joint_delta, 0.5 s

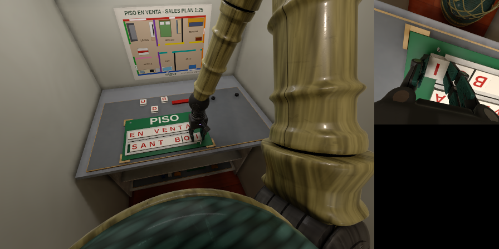R joints 143 14 0 133 -55 -15 58, 526 -280 39, 0 -2 -100, 23 97 -2, 44. Torso joints 632. Head -25 48. Camera 122 -34 648, 61 -28 -74, -42 -91 0

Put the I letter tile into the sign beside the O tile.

R499495511499507502504496
